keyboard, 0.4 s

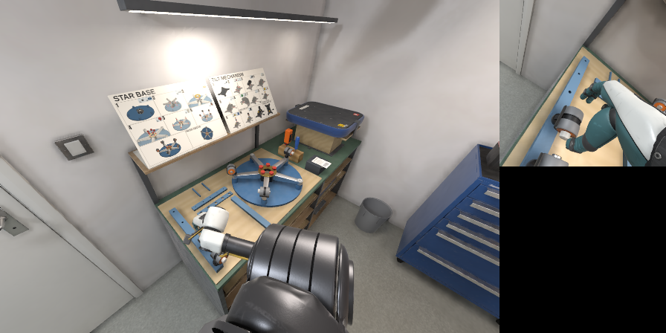R -195 686 416, 0 100 0, -70 0 71, 78, tips 15 0 124, 24 93 125, 6 93 125, -10 40 66, -21 39 59. Base. Head -65 38. Camera 813, 0 61 79, 100 0 0

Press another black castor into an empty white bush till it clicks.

> d3 f29 s3
